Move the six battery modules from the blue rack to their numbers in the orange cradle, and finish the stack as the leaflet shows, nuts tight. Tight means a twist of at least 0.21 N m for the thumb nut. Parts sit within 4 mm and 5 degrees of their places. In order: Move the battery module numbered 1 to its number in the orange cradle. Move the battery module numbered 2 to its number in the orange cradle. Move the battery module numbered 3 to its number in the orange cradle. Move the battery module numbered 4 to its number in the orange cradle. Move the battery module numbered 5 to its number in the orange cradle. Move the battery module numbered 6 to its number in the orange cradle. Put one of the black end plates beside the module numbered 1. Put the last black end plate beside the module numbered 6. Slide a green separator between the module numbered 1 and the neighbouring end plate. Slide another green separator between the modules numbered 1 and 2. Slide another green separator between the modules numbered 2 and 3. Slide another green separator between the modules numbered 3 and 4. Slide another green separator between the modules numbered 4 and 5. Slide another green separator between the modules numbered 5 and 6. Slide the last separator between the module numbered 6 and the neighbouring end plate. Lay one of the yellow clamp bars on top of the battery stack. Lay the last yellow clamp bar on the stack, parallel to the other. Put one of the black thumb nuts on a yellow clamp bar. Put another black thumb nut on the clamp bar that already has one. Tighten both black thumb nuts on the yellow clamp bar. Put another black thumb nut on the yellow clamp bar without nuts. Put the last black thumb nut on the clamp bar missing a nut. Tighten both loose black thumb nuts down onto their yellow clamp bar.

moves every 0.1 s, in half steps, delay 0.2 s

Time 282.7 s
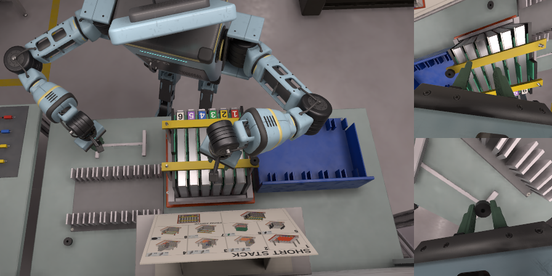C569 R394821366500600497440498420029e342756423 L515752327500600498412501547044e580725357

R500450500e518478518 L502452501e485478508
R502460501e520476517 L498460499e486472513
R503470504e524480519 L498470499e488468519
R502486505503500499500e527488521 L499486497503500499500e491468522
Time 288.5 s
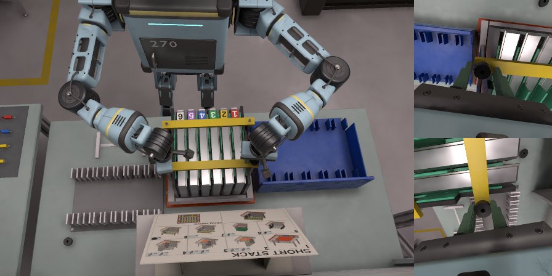C569 R470780332501600499515499401029e405735373 L548780337501600500400501507032e601729391

hold
hold
R498498499500524500500 L497500501500524500490
R498498499500564500500 L497500501500568500500
R500498500500594500500 L497500501500600500500e500494500
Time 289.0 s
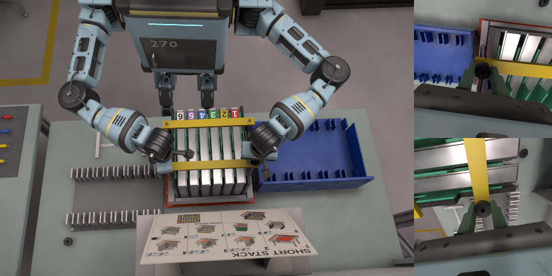C569 R470780332501600499509499400029e405736374 L548780337501600500401501513031e601729391

R500498500500604500500 L497500501500610500500
R500498500500606500500 L497500501500610500500
R500498500500606500500 L497500501500610500500
R500498500500606500500e502508501 L497500501500612500500e501494498
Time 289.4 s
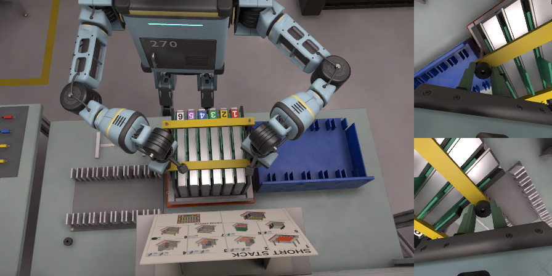C569 R470781332501600499440500420029e406738374 L548780337501600500438501578031e601728391

R500498500500604500500 L497500501500612500500
R500498500500604500500e500502500 L497500501500614500500
R500498500500604500500e496492498 L497500501500612500500
R500498500500604500500 L497500501498612499500
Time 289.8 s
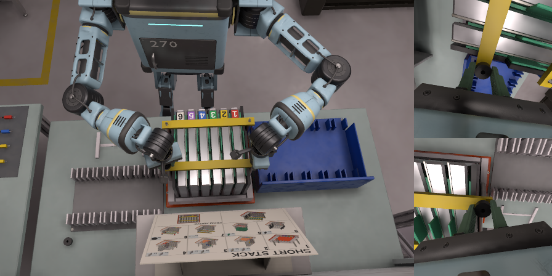C569 R470781332501600499401501485029e407740374 L548780337500600500515500599031e601727391

R500498500500606500500 L497500501498612499500
R500498500498604499500e499502502 L497500501500612500500e498494499
R498498499498604499500e496488500 L497500501500612500500
R500498500500606500500 L497500501500612500500
